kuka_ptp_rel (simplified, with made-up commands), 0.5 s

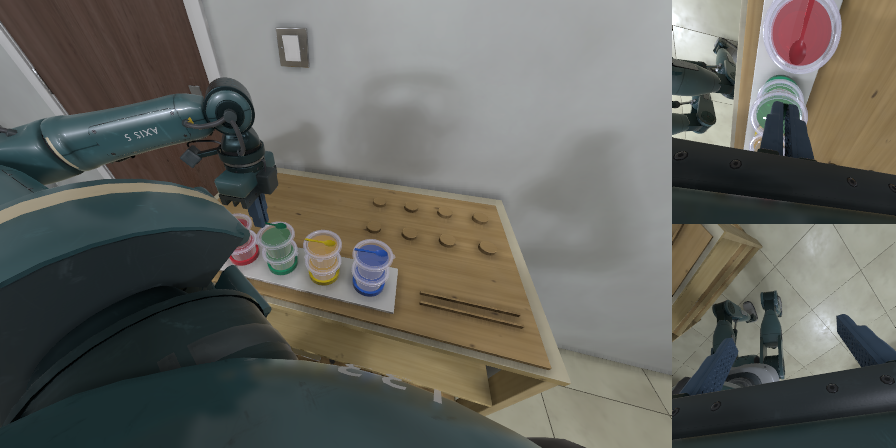R joints 156 64 -113 121 -47 107 -122, 281 -265 337, 0 0 -100, 0 -100 0, 110. L joints 88 111 -76 137 -81 98 -33, 231 413 151, -1 1 -100, 86 50 0, 4. Torso joints 353. Base. Head 45 43. Camera 88 59 466, 52 52 -68, 71 -71 0

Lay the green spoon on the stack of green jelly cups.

L: PTP_REL {A1 -2.05, A2 0.49, A3 -3.13, A4 0.62, A5 -3.17, A6 -4.04, A7 -0.75}
L: GRIP(5.5)
